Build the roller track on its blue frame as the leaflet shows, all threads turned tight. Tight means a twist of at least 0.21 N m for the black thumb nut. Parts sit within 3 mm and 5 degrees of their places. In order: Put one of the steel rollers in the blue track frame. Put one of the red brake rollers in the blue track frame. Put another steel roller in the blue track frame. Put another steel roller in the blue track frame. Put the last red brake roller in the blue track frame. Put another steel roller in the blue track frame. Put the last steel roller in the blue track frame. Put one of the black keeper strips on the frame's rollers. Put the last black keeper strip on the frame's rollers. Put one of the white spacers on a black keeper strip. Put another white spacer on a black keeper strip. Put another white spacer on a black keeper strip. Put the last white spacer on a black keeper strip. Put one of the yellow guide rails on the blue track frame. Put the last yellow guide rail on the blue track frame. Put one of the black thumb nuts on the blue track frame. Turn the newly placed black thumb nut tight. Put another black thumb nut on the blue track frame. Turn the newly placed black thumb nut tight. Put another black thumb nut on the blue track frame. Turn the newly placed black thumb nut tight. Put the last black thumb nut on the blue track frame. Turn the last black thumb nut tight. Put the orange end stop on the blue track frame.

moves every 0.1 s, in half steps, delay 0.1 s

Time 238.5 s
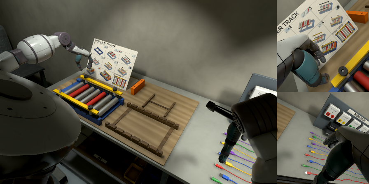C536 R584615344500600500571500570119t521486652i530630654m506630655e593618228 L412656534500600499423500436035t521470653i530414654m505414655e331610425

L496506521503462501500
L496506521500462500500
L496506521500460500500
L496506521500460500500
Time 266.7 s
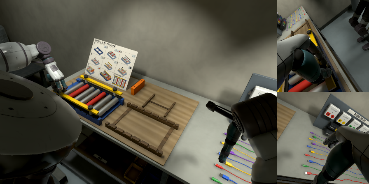C536 R584615344500600500571500570119t521486652i530630654m506630655e594618228 L385664473501600501426500567011t533458652i530426654m505426654e306599400

L501500506498542504500t485480492i499517494m502510496
Lt483481492
Lt492480492m501509496
Lt496481492
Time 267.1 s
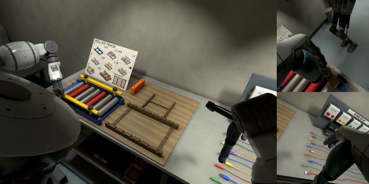C536 R584615343500600500571500570119t521486652i530630654m506630655e594618228 L385664473500600499447501585009t532455652i530428654m505425654e312602408

L505500509501496502500t495484494i500512495m501507497
L505500509501488502500t493498499i500501498m501500499
L504500507503480501500t490512502i500490500m500492500e489506490
L506500506503476501500t490516503i500488501m500491500e485504483
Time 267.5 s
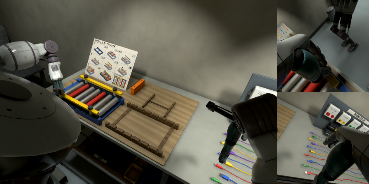C536 R584615343500600500571500570119t521486652i530630654m506630655e594618228 L385664473499600499443500582010t534454651i530426654m506422654e312602408

L506500506502470499500t488517502i500487501m500492500e483498480
L503502501500468500500t488512501i500494501e481492476
L503478501500474500500t495503500i500499500m500499500
L506444503t500499500
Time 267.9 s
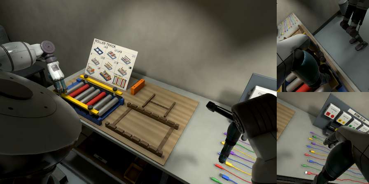C536 R584616344500600500571500570119t521486652i530630654m506630655e593618228 L386664474499600500428500569039t520473653i530413655m506414654e310602404

L531438517503494501500t502500500i500498500m500498500
L564458534504496500500
L592484550504496500500
L602498559506496499500
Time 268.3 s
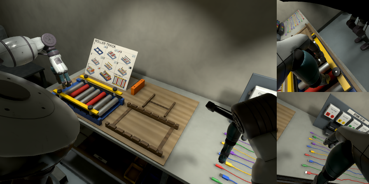C536 R584615343500600500571500570119t521486652i530630654m506630655e593618228 L394654478500600502425499566040t521472653i530412655m506412654e312602407

L602506559506496499500
L600506555507494500500
L600506553507494500500
L603506553509496499500
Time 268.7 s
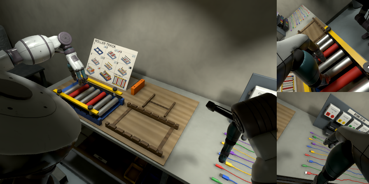C536 R584615344500600500571500570119t521486652i530630654m506630655e593618228 L415654490499600505422496563040t521473653i530412655m506412654e325607421

L606508551508496498500
L607508549508496498500e578512550
L607508544509494499500e577508545
L609504543509494499500e584510544
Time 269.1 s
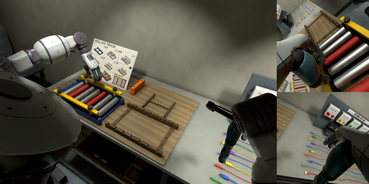C536 R584615344500600500571500570119t521486652i530630654m506630655e593618228 L436656500500600509421494561040t521473653i530412655m506412654e342611432

L608506539508494498500e584508541
L610506538508496498500
L611506535509496499500
L613506531509496499500
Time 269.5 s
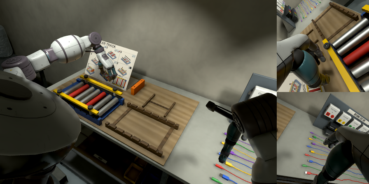C536 R584615344500600500571500570119t521486652i530630654m506630655e593618228 L459657508500599514419492558040t521473653i530412655m506412654e359612441

L613508527509494499500
L614508524509494499500e592500523
L615506523508496498500e593498517
L615506523508496498500e600496516
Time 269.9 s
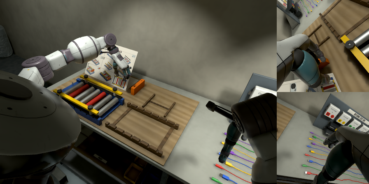C536 R584615344500600500571500570119t521486652i530630654m506630655e593618228 L482658514500598518417490554040t521473653i530412655m506412654e379614446

L611516523508496498500
L604532523509496499500
L579548516
L546562510504498500500
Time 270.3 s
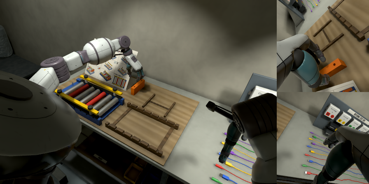C536 R584615344500600500571500570119t521486652i530630654m506630655e594618228 L504662518500598522415488552040t521473653i530412655m506412654e400614449

L515554505
L501528502
L497504502
hold
